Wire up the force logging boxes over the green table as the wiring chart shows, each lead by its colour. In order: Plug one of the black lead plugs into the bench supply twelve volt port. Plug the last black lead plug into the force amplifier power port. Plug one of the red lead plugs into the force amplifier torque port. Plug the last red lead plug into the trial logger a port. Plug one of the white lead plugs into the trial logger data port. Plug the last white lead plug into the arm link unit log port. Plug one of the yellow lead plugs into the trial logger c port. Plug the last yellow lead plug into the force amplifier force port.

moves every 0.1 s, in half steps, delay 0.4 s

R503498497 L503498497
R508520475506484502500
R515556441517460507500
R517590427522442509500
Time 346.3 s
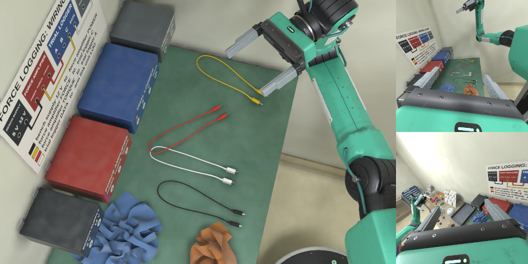C565 R521691367420525445448518584110e582762431 L500731243510523597593533483110e541793160

R512606434525436508460
R508616445525434508460
R506620455525436508460
R504624463525436508460
R505626467525436508461
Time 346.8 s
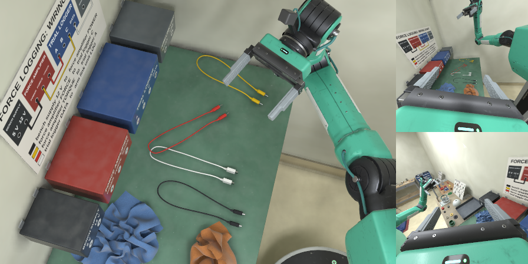C565 R523705357438529427425506566110e578771429 L500731243510523597593533483110e541793160

R502626473524436510500
R499626476526436511500e500530485
R498626478527438509500e527482520
R499626480527438509500e535442542
R498626484526438511500e515428538
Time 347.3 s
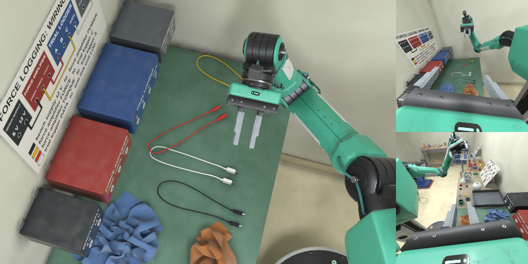C565 R524738346484544412401490512025e570793419 L500731243510523597593533483110e541793160

R497626486524436510500e486430524
R496628488524438510500e463448506
R496628490526438511500e444474488
R497626490526438511500e436492476
R497626490524438510500e431500467
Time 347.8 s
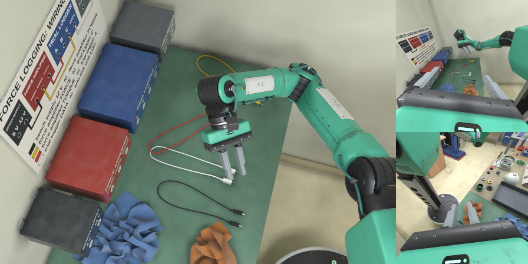C565 R523771342528563427412486454025e574789422 L500731243510523597593533483110e541793160

R497626490522446509500e440498471
R497626492519456508500e451492478
R498626495512472507500e470500483
R500626496e489522485
R502626496502498501500
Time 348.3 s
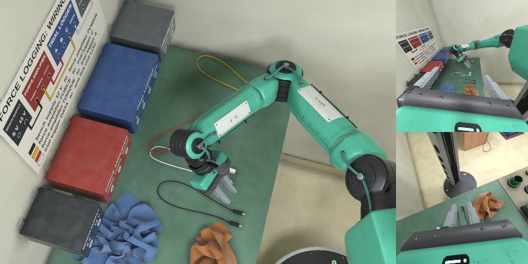C565 R521805339554577466453495412025e561782420 L500732243510523597593533483110e541793160

R501624498
R501592498
R501544498
hold
hold
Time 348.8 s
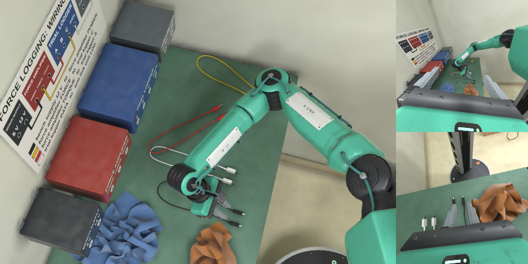C565 R521839338556580482469500405025e555785415 L500731243510523597593533483110e541793160

hold
R503498499
hold
R505496498
hold
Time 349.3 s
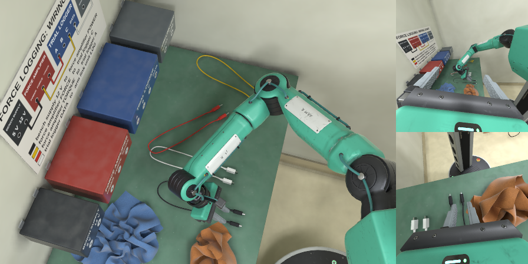C565 R520848338556581481468500405025e555790413 L500731243510523597593533483110e541793160

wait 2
R515514495
R527530492500502500500
R535538488
R532536490
R523534492
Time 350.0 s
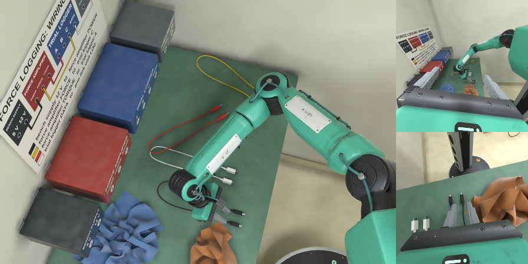C565 R521848338556581481468500405025e555790413 L500731243510523597593533483110e541793160

R513530495499502502500
R505518498
hold
hold
hold
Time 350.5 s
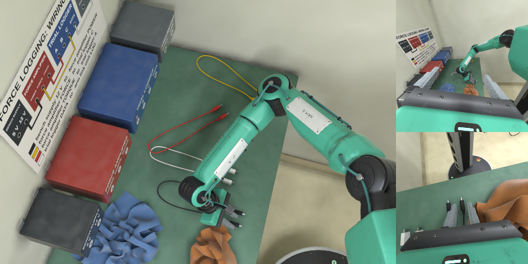C565 R528857336556581481467500405025e558793414 L500731243510523597593533483110e541793160

R503508499
R503518499500500500475
R503516499
hold
hold
hold
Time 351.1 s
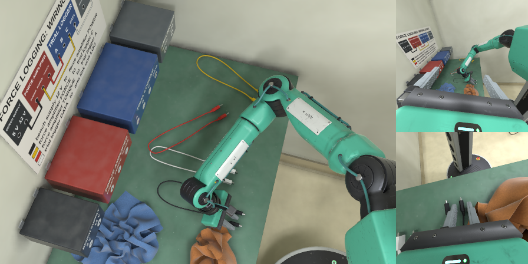C565 R528860336555581480467500406025e559793414 L500731243510523597593533483110e541793160

hold
R500468500502508501500
R497432501502518501500
R492414503499538502500
R487420505498558499500
R476430505498568499500 L504498500
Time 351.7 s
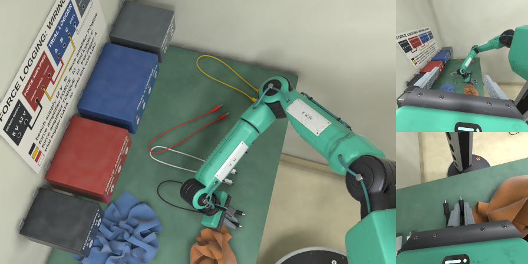C565 R528861336556581480467500406010e559794413 L500731243510523597593533483110e541793160

R467438502498568499500
R458442498498570499500
R453446494500570500500
R452452491499570502500
R453456489499568502500
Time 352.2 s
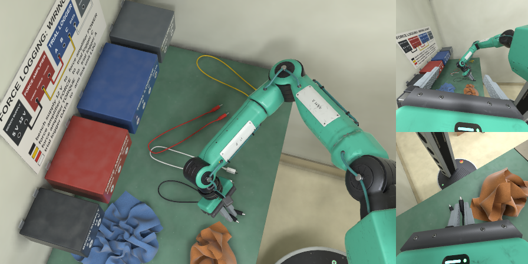C565 R525843337544581461434500425010e566782422 L500731243510523597593533483110e541793160

R451460488497570501500
R447462487497570501500
R446464484499570502500
R445464482500570500500
R446466480500568500500
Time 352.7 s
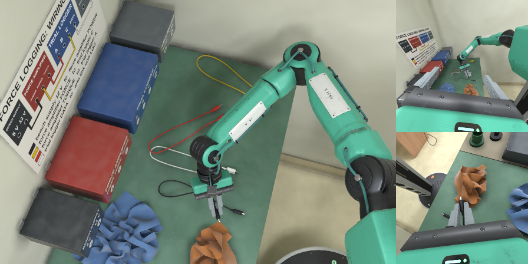C565 R512831336512581443402500479010e574771428 L500731243510523597593533483110e541793160

R444468479499570502500e470518488
R441470480499570502500
R440470478499570502500
R438472477498570499500
R434474475500572500500
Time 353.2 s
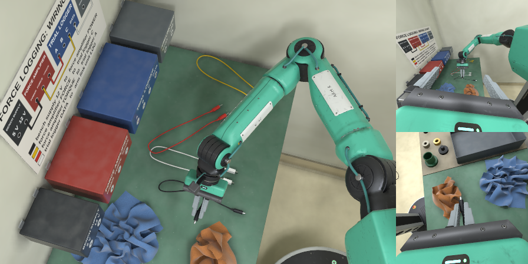C565 R497822332477581446409500540010e574769428 L500731243510523597593533483110e541793160

R433476475500572500500
R433478475500572500500
R432478476500570500500
R430480476500570500500
R427482477501568498500
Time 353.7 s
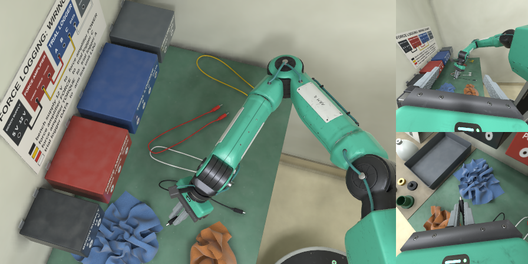C565 R481815326449581470450500586010e560781420 L500731243510523597593533483110e541793160

R426484480501562498500e413500402
R426486491503538499500e435474437
R431488500502516501500e459470464
R459494505
R488498504
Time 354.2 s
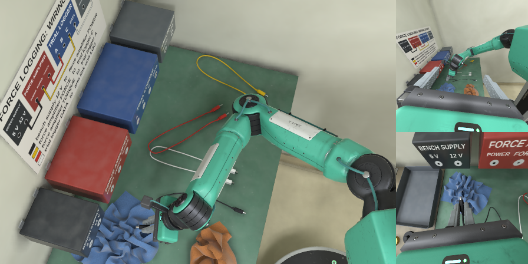C565 R459809320442581509516501599011e531793391 L500732243510523597593533483110e541793160

R502500501
hold
hold
R488504504
R473506508
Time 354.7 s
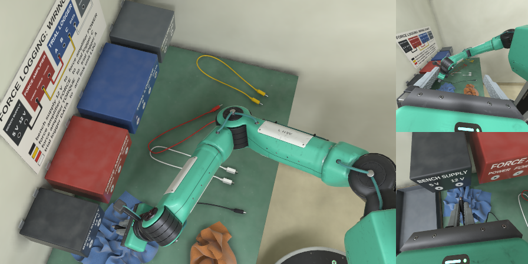C565 R447808319443581516528500596011e526789386 L500732243510523597593533483110e541793160

R465508512
R468508510
R475504509
R482500508
R485498505
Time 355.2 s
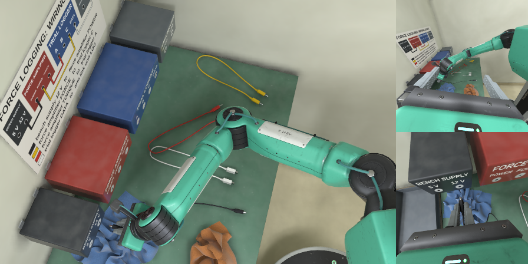C565 R444809320444581517528500596011e526789386 L500731242510523597593533483110e541793160

R488498504
R488498504
hold
hold
hold
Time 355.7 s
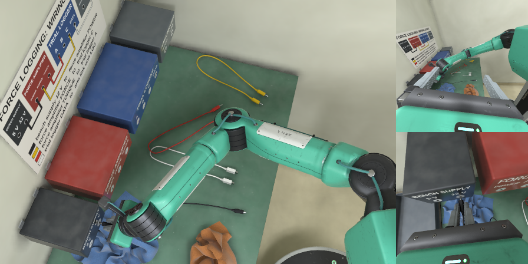C565 R438810322444581516528500596011e525788384 L500731243510523597593533483110e541793160

R488500504
R482500506
R482500506
hold
hold
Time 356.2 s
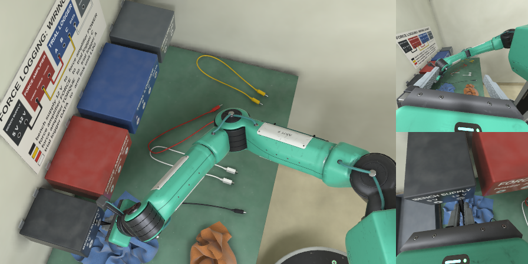C565 R437810323444581517528500596010e524788384 L500731243510523597593533483110e541793160

hold
R497500501
R504500500
R507500499
hold
hold
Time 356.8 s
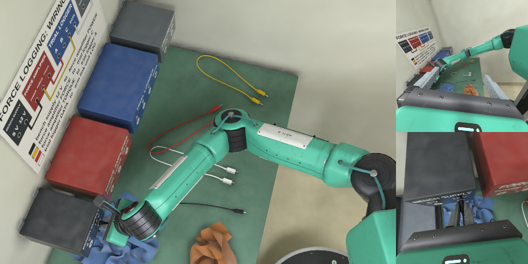C565 R436810323445582516528499596010e524787383 L501731242510523597593533483110e541793160

R505498498501500498515
R505498498501500498514
hold
hold
R506494500
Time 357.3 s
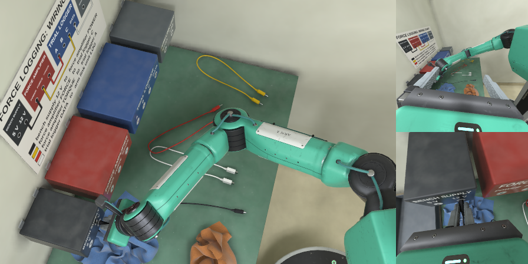C565 R436810323443580516528500596010e524788384 L500732243510523597593533483110e541793160

R526476495500494500500
R547458491500484500500
R563464493499464502500
R572484499499446502500
R574502509500434500500
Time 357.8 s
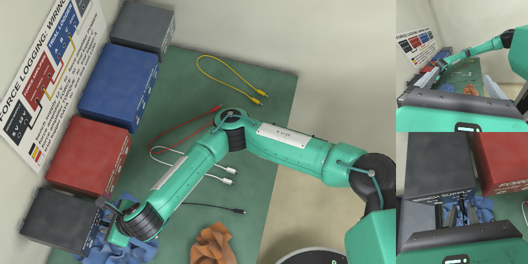C565 R437809323444581517528499596024e524788384 L500732243510523597593533483110e541793160

R574508515500432500500
R571512516500432500500
R573514517500430500500
R572514519501430498500
R571516523501430498500
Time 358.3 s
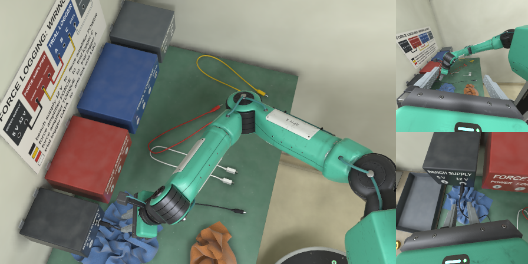C565 R452804322441581496492499600024e534785399 L500731243510523597593533483110e541793160

R569518522500430500500
R568520524500432500500
R568522524500432500500
R566524525498432499500
R566526525498430499500
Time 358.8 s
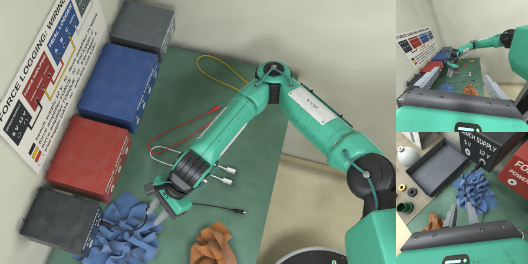C565 R471808327455581463436499576024e555778418 L500731243510523597593533483110e541793160

R566528525501430498500
R566530525503432499500
R564532524500432500500
R564534524500432500500
R562536523501432498500
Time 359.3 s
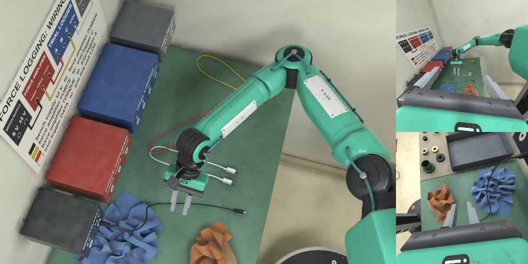C565 R488814334485581443403499525024e567771425 L500731243510523597593533483110e541793160

R560540522503432499500
R556544521502430501500
R553546519502430501500
R551550517503432499500e472528480
R548554515503432499500
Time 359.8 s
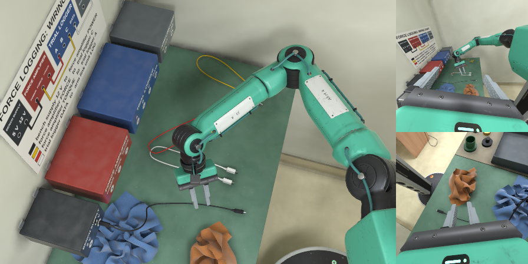C565 R504823340520581445406500465024e568773425 L500731243510523597593533483110e541793160

R542556513502432501500
R536562508502432501500
R530560506502438501500
R519538501501460498500
hold
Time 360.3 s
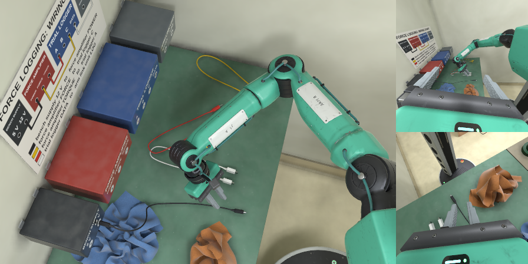C565 R517836346549581467445500417024e563780421 L500731243510523597593533483110e541793160

hold
R502498501
R504502500
R519520497
R537538494499504502500
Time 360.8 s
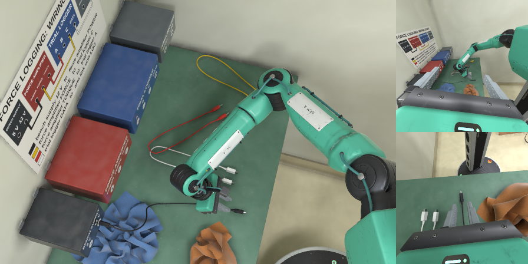C565 R523848347559581491484500401024e558787416 L500732243510523597593533483110e541793160

R544546492
R541546495502504501500
R526542495
R512536498500502500500
R503520499
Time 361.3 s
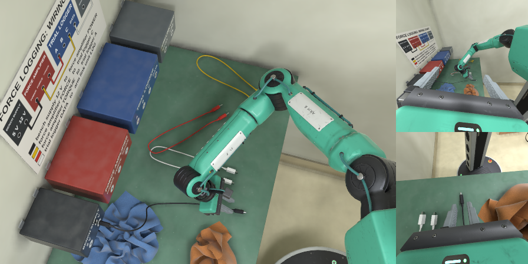C565 R527852347558581490483500401024e560788416 L500732243510523597593533483110e541793160

hold
R501502498
hold
R501502498499500502475
hold
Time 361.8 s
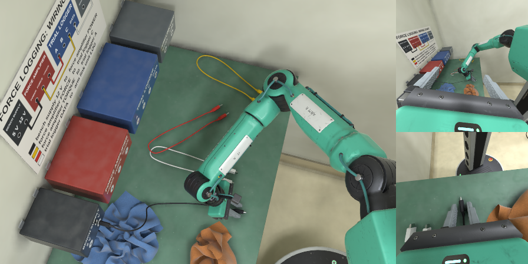C565 R532862346558581489481500402024e562790417 L500731243510523597593533483110e541793160

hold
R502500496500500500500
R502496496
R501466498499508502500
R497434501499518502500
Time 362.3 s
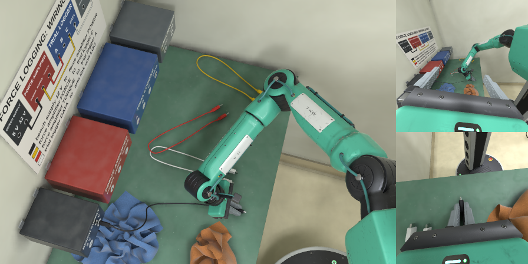C565 R532862346558581489481500402011e562790417 L500731243510523597593533483110e541793160

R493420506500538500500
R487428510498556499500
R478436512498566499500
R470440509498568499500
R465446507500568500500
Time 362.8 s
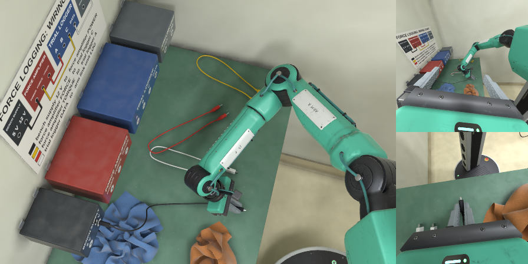C565 R532853346556581484473500404011e564787419 L500731243510523597593533483110e541793160

R459450505500568500500
R457456504498566499500
R460462503497562501500
R473474502499540502500
hold
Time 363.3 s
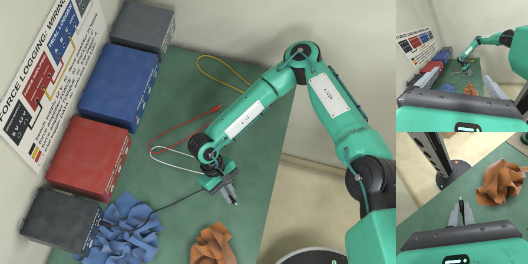C565 R524838349537581455423500436010e574771428 L500731243510523597593533483110e541793160

hold
hold
hold
hold
hold
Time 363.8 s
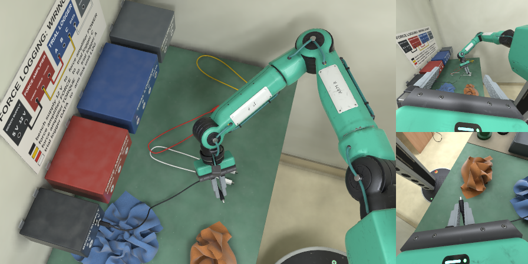C565 R517831350519581444405500467011e581762431 L500731243510523597593533483110e541793160

hold
R484484498500528500500
R462470497500554500500
R453464498500566500500
R451466497499568502500
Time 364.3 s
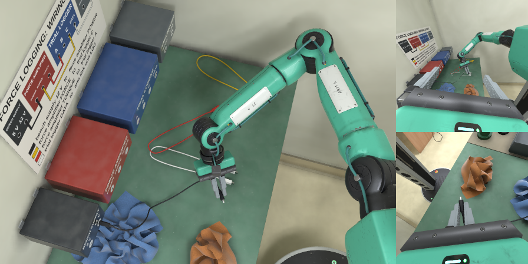C565 R517832350519581444406500467011e581762431 L500731243510523597593533483110e541793160

R450468495499568502500
R450470495499568502500
R449472492499568502500
R450472490497568501500
R446472489498568499500
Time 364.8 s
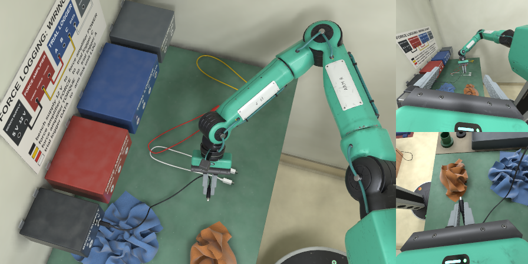C565 R506825350491581442401500516011e585755432 L500731243510523597593533483110e541793160

R444474488500568500500
R443478487500568500500
R441478486499568502500e438566477
R441478486499568502500
R439478486500570500500
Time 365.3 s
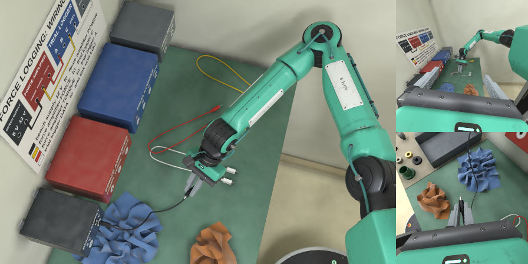C565 R492818348459581458428500570011e584756432 L500731243510523597593533483110e541793160

R436480487500570500500
R434482486500568500500
R434484488500566500500
R433486490501558498500
R432488498501538498500
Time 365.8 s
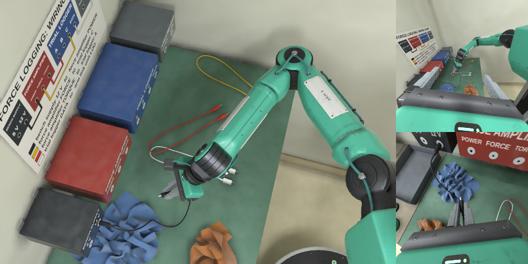C565 R475813345442581489481501598011e567773425 L500731243510523597593533483110e541793160

R436490504
R462494508502504501500
R488498504
hold
hold
